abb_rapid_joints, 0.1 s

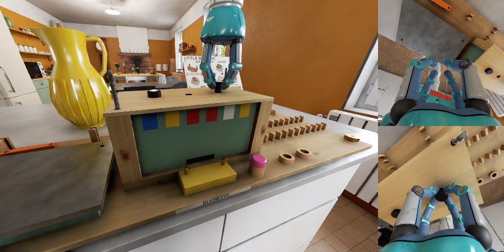R joints 111 57 -101 105 -67 73 46, 444 -181 174, 2 0 -100, -96 -29 -2, 18, tips 0 -14 122, 16 0 122, 0 17 123, -15 0 123. L joints 105 58 -74 106 -67 94 59, 408 167 260, 1 0 -100, 97 -22 1, 22, tips 0 18 123, 18 0 123, 0 -18 123, -18 0 123. Torso joints 481. Base. Head -17 24. Camera 164 -27 208, 87 -27 -41, -30 -96 0
T_ROB_R: MoveAbsJ [111.4,56.8,-100.6,104.6,-67.2,72.9,46.0], vmax, fine, tool0;
T_ROB_R: g_MoveTo 17.7;
T_ROB_R: Set_thumb [0.0,-14.2,122.2];
T_ROB_R: Set_index [15.8,0.0,122.1];
T_ROB_R: Set_middle [0.0,16.9,122.7];
T_ROB_R: Set_ring [-15.3,0.0,122.7];
T_ROB_L: MoveAbsJ [104.7,58.2,-74.3,106.3,-67.0,94.0,58.5], vmax, fine, tool0;
T_ROB_L: g_MoveTo 22.3;
T_ROB_L: Set_thumb [0.0,17.6,123.3];
T_ROB_L: Set_index [18.2,0.0,123.2];
T_ROB_L: Set_middle [0.0,-18.1,123.4];
T_ROB_L: Set_ring [-18.3,0.0,123.2];
Set_torso [480.6];
Set_base [0.0,0.0,0.0];
Set_head [-17.2,24.0];

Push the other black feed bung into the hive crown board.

T_ROB_R: MoveAbsJ [110.5,56.4,-101.1,104.6,-67.8,72.1,46.1], vmax, fine, tool0;
T_ROB_R: g_MoveTo 2.8;
T_ROB_R: Set_thumb [0.0,18.7,94.4];
T_ROB_R: Set_index [-26.8,0.0,78.7];
T_ROB_R: Set_middle [0.0,-28.0,77.1];
T_ROB_R: Set_ring [28.4,0.0,77.1];
T_ROB_L: MoveAbsJ [104.7,58.1,-74.3,105.9,-67.0,94.0,58.3], vmax, fine, tool0;
T_ROB_L: Set_thumb [0.0,17.6,123.4];
T_ROB_L: Set_index [18.1,0.0,123.3];
T_ROB_L: Set_middle [0.0,-18.0,123.5];
T_ROB_L: Set_ring [-18.9,0.0,123.9];
Set_base [-0.1,0.0,0.0];
Set_head [-17.1,24.0];
